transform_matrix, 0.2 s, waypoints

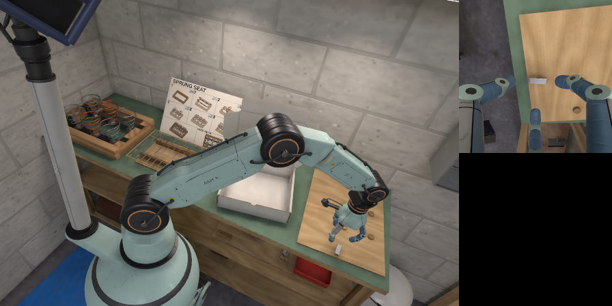R 305 -533 898, -1 0 -100, 84 -53 -1, 66, tips 0 -41 146, 35 21 146, -35 20 147. Base. Camera -349 -341 1715, 69 27 -67, 42 -90 7
matrix: 0.535 0.845 -0.009 0.305 0.845 -0.535 0.003 -0.533 -0.002 -0.010 -1.000 0.898; gripper: 0.066; thumb: 0.000 -0.041 0.146; index: 0.035 0.021 0.146; middle: -0.035 0.020 0.147
base: 0.000 0.000 0.000

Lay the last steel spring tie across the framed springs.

matrix: 0.535 0.845 -0.010 0.306 0.845 -0.535 0.002 -0.532 -0.003 -0.009 -1.000 0.899; middle: -0.036 0.021 0.147
base: 0.000 -0.013 0.000
